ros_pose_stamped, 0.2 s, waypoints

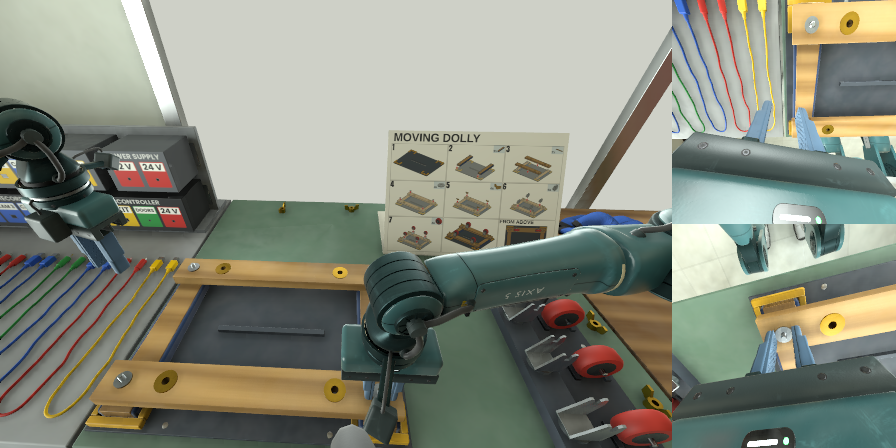R 294 -50 58, 1 0 -100, 0 100 0, 22. L 418 381 165, 0 0 -100, -25 -97 -1, 34. Base. Camera 116 4 477, 80 4 -60, 5 -100 0
right_pose: {position: {x: 0.2945, y: -0.0497, z: 0.0584}, orientation: {x: -0.001, y: 1.000, z: -0.001, w: 0.003}}
right_gripper: {position: 0.0224}
left_pose: {position: {x: 0.4184, y: 0.3806, z: 0.1653}, orientation: {x: -0.992, y: 0.128, z: -0.001, w: 0.003}}
left_gripper: {position: 0.0341}
base: {forward: 0.0000, left: 0.0000, turn_left: 0.000}

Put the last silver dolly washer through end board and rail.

right_pose: {position: {x: 0.2945, y: -0.0497, z: 0.0565}, orientation: {x: -0.001, y: 1.000, z: -0.001, w: 0.003}}
right_gripper: {position: 0.0003}
left_pose: {position: {x: 0.4185, y: 0.3808, z: 0.1651}, orientation: {x: -0.992, y: 0.128, z: -0.001, w: 0.003}}
base: {forward: 0.0002, left: 0.0000, turn_left: 0.000}
